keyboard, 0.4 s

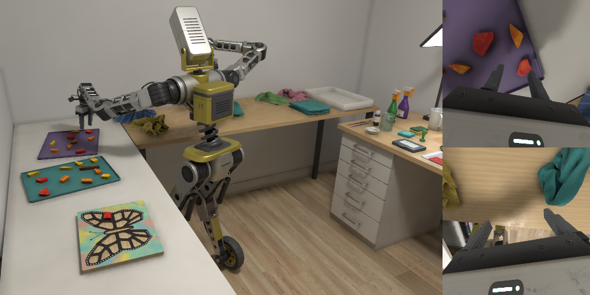R -70 492 2159, 0 100 0, 70 0 71, 110. L -728 692 1904, -15 99 6, 38 0 92, 52. Base. Camera 750, 1 39 92, 100 -1 0

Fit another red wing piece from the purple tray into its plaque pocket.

L> d6 f6 w17 e2
